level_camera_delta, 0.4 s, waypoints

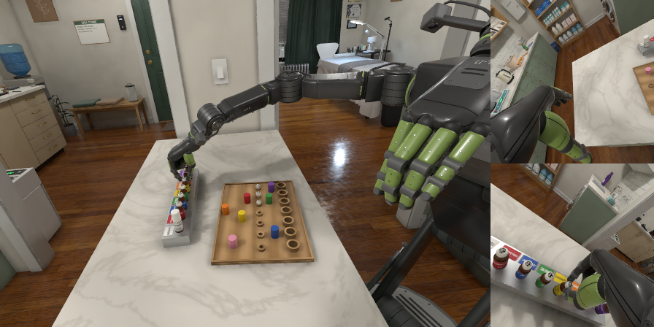R -227 419 704, -4 100 0, -100 -4 0, 4, tips 15 32 124, 16 58 125, 6 45 64, -10 42 57, -22 41 52. L 206 176 270, 0 100 0, 91 0 41, 96, tips 15 12 123, 21 -106 124, 4 -106 125, -13 -107 122, -28 -104 102. Base. Camera 511, -3 48 88, 100 6 0

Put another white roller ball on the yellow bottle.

R500500500500500500499t500499500i500501500m500499500r500499501l500500500 L500500500 B500500500
